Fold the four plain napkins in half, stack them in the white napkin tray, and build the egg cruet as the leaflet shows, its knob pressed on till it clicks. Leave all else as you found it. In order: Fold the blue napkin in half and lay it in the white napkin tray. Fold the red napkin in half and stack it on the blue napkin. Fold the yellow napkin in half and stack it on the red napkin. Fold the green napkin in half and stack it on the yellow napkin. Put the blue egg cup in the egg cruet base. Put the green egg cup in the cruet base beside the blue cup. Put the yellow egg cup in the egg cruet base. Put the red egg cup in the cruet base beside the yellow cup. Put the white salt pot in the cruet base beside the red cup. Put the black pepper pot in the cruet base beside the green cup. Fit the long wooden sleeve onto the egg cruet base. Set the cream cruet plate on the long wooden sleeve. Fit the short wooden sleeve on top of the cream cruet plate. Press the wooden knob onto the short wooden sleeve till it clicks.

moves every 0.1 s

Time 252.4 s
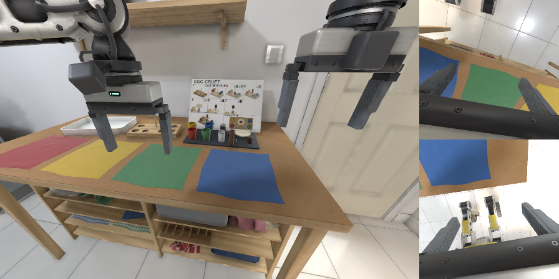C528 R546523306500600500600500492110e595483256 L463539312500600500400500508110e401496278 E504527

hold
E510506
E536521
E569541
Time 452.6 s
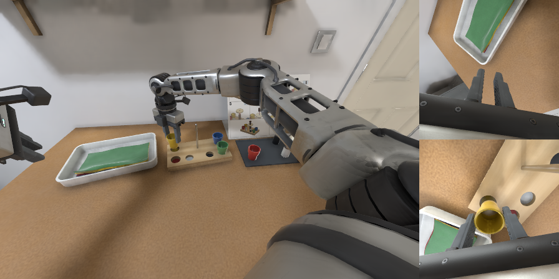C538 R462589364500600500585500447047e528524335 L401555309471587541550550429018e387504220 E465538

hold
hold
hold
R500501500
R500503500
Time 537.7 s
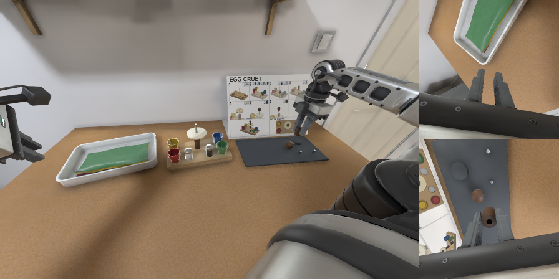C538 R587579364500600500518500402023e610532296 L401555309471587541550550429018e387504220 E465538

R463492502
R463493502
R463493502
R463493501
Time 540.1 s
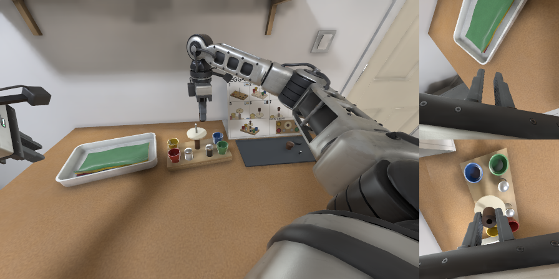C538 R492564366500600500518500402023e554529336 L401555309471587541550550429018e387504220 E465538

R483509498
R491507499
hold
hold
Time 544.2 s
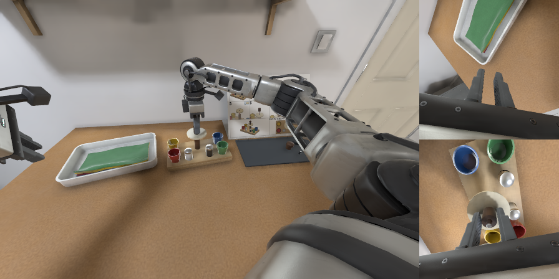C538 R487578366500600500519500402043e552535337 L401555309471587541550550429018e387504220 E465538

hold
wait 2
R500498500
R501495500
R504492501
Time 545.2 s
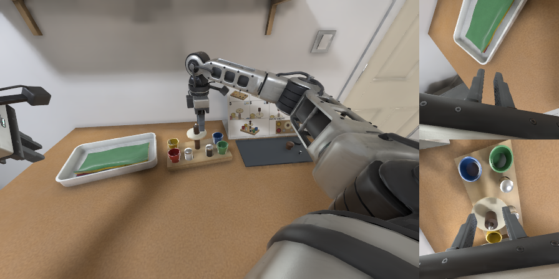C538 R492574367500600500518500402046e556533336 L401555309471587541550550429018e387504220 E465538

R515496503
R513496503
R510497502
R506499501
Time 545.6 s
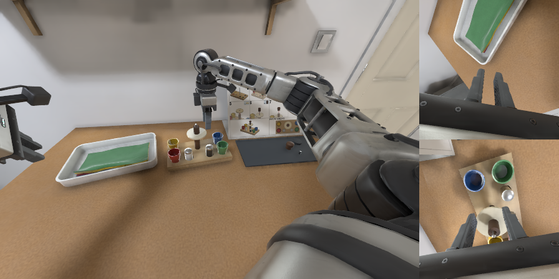C538 R497573368500600500518500402046e560533335 L401555309471587541550550429018e387504220 E465538

hold
hold
R502500500
R512501501
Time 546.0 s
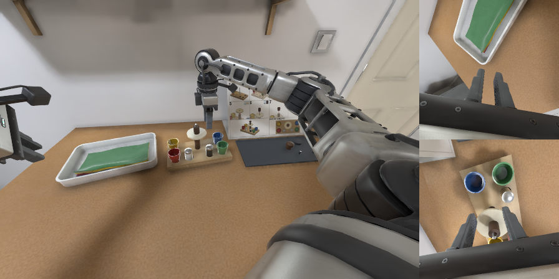C538 R498573368500600500519500402046e561533335 L401555309471587541550550429018e387504220 E465538

R523502502
R532502503
R537502503
R541503503
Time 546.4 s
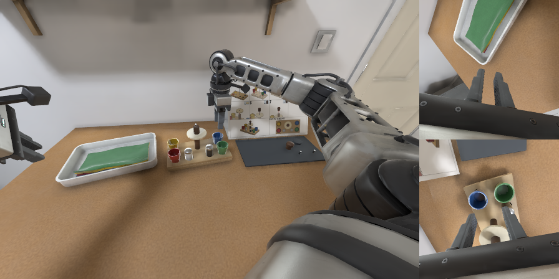C538 R508573369500600500519500402046e571533332 L401555309471587541550550429018e387504220 E465538

R543505503
R544506502
R544507501
R544508501
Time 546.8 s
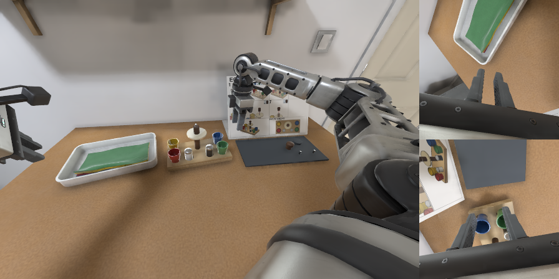C538 R527575370499600500519500402046e585534325 L401555309471587541550550429018e387504220 E465538

R543509501
R543510501
R543510500
R543510500
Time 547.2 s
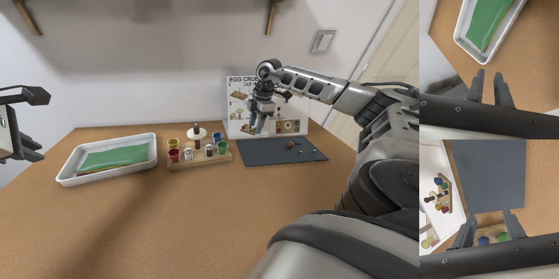C538 R545580370500600500519500402046e595534316 L401555309471587541550550429018e387504220 E465538

R543510500
R543510501
R544510501
R543510501
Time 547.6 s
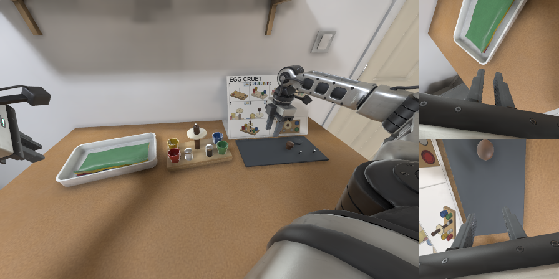C538 R564584370499600500519500402046e603533308 L401555309471587541550550429018e387504220 E465538

R542512501
R539513501
R536514501
R530515501
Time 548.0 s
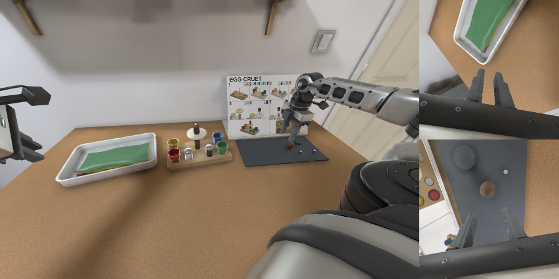C538 R583590370499600500519500402046e606531302 L401555309471587541550550429018e387504220 E465538

R524514501
R514508500
hold
R500500500
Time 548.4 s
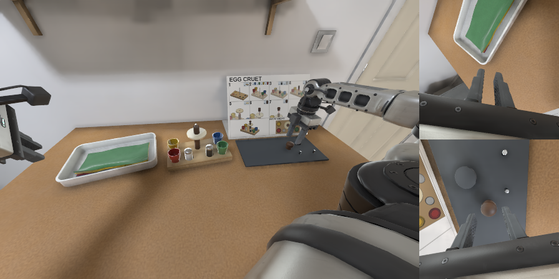C538 R590594371499600500519500402046e607531301 L401555309471587541550550429018e387504220 E465538

hold
R500501500
R499504500
R499507500
R499512501
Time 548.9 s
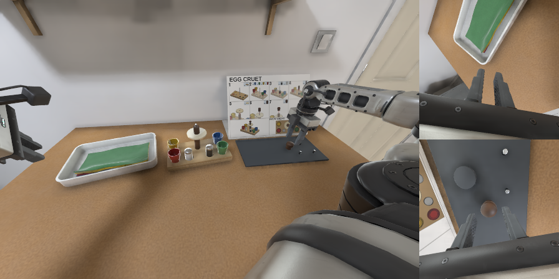C538 R590595371500600500519500402046e607531301 L401555309471587541550550429018e387504220 E465538

R500515501
R500516501
R501516500
R501513500
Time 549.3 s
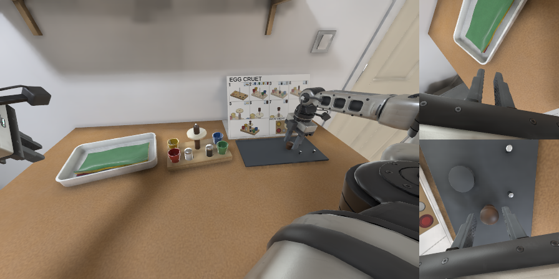C538 R590602371500600500518500402046e606531302 L401555309471587541550550429018e387504220 E465538

R500509500
R499505500
hold
R500500500
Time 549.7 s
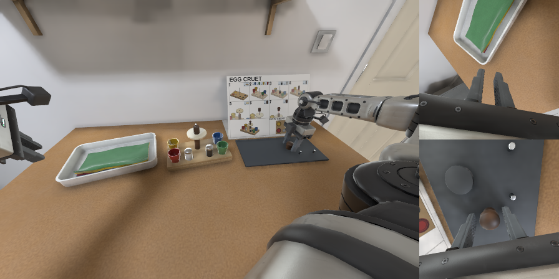C538 R590604371500600500519500402046e606532303 L401555309471587541550550429018e387504220 E465538

hold
R500500500500500500460
R500500500500500500460
R500500500500500500462
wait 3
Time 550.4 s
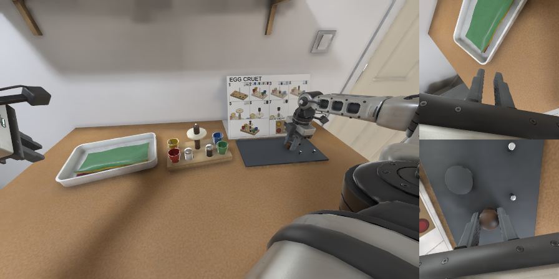C538 R590604371500600500518500402030e606532303 L401555309471587541550550429018e387504220 E465538

R500490500
R499480500e504501496
R495474499e503502496
R491473499
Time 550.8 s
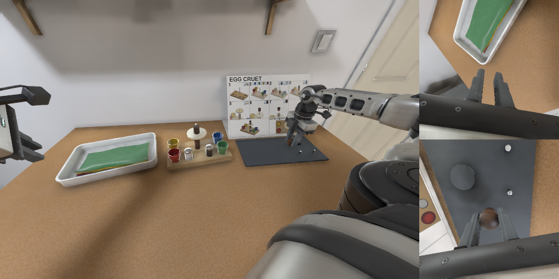C538 R589597371500600500519500402030e607532302 L401555309471587541550550429018e387504220 E465538

R484473499
R478475499
R472477499
R469479499
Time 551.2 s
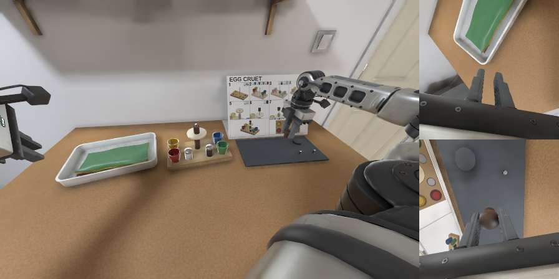C538 R580586370500600500518500402030e606532303 L401555309471587541550550429018e387504220 E465538

R468481498
R467482498
R465485499
R464488499
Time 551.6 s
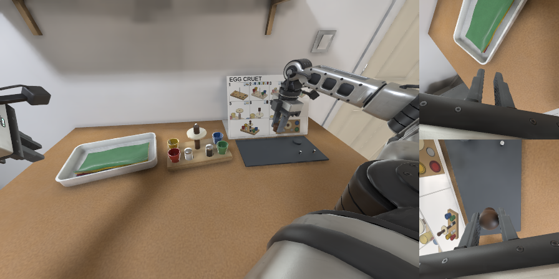C538 R566579370500600500518500402030e602532308 L401555309471587541550550429018e387504220 E465538

R464490499
R463491499
R463491499
R463491499
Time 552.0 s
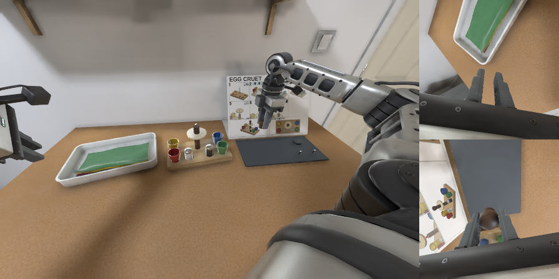C538 R552575369500600500519500402030e596533315 L401555309471587541550550429018e387504220 E465538

R463491499e481499518
R463492499e481497518
R463492499e479498518
R463491499e477499518
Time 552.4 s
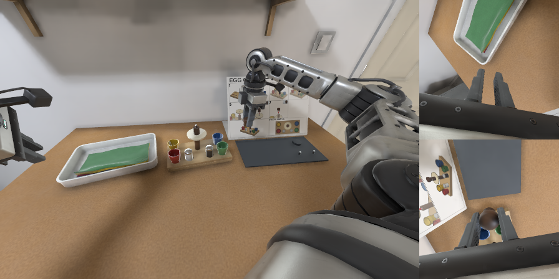C538 R534572369500600500518500402030e587534323 L401556309471587541550550429018e387505221 E465538

R463491499e475498516 Le501500500
R463491499
R463492498
R463492498
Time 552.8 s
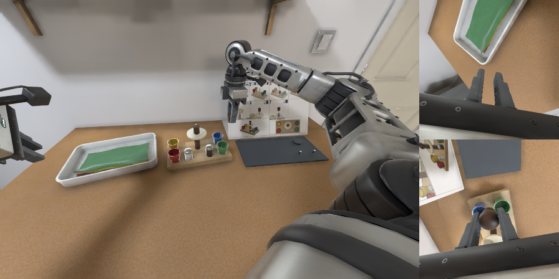C538 R518567368500600500518500402030e576532330 L401555309471587541550550429018e387504220 E465538

R463493498
R462495498
R462497498
R463499497
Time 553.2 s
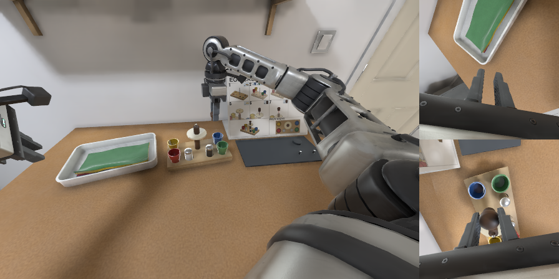C538 R504565368500600500518500402030e563531335 L401555309471587541550550429018e387504220 E465538

R466501497
R470504497
R476507497
R482510497
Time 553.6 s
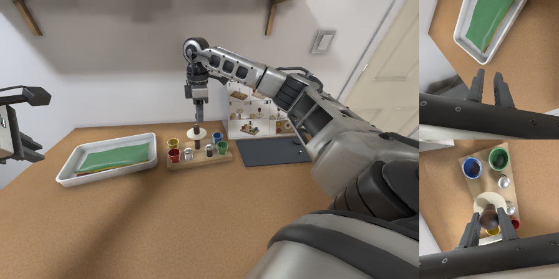C538 R489567366500600500519500402030e552531337 L401555309471587541550550429018e388504220 E465538

R491507499
hold
R500500500
hold
hold
